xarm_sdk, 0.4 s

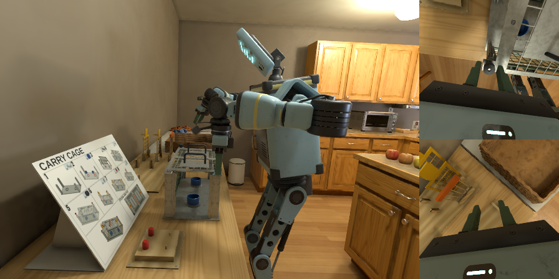R 428 -363 1119, 41 -28 -87, -58 -82 -1, 40. L 322 432 1038, 0 -1 -100, -8 -100 1, 35. Base. Camera 374 1173 1270, -2 -98 -17, -100 1 5
right.set_servo_cartesian([427.8, -363.2, 1118.7, -179.6, -30.0, -35.4])
right.set_gripper_position(312)
left.set_servo_cartesian([321.8, 432.2, 1037.9, 179.7, -0.2, -4.6])
left.set_gripper_position(268)
base.move(0.0, 0.0, 0.0)

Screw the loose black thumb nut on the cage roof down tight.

right.set_servo_cartesian([427.7, -363.1, 1118.9, -179.6, -30.0, -35.4])
left.set_servo_cartesian([322.2, 431.7, 1037.2, 179.4, 0.2, 46.7])
